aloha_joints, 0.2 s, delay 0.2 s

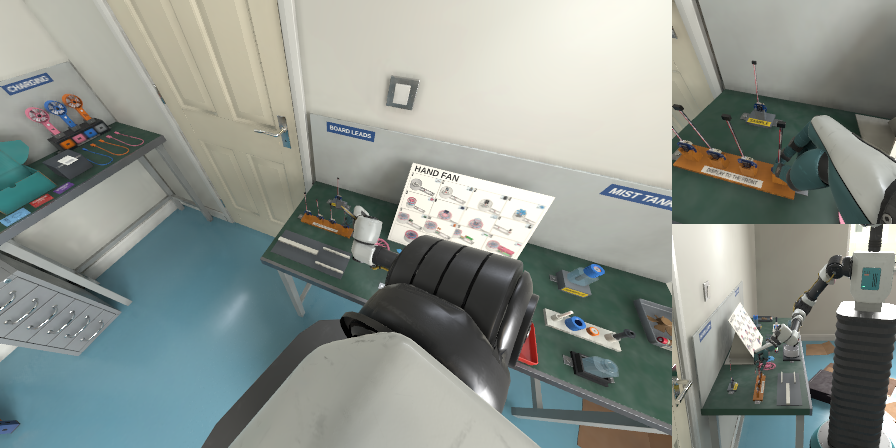R joints -24 37 100 -12 -48 117, 370 -482 864, 52 13 -84, 25 -97 1, 0, tips 16 41 124, 16 53 126, 7 44 66, -10 41 59, -22 41 54. Torso joints 444. Base. Head -48 52. Camera 39 -60 1540, 41 -46 -79, -74 -67 0
[-0.418, 0.645, 1.751, -0.213, -0.840, 2.048, 0.00, 0.016, 0.041, 0.124, 0.016, 0.053, 0.126, 0.007, 0.044, 0.066, -0.010, 0.041, 0.059, -0.022, 0.041, 0.054, 0.444, 0.000, 0.000, 0.000, -0.838, 0.908]

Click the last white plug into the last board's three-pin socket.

[-0.422, 0.657, 1.771, -0.200, -0.861, 2.047, 0.00, 0.016, 0.047, 0.122, 0.017, 0.047, 0.124, 0.007, 0.044, 0.067, -0.010, 0.042, 0.060, -0.022, 0.041, 0.053, 0.444, 0.000, 0.000, 0.000, -0.837, 0.908]
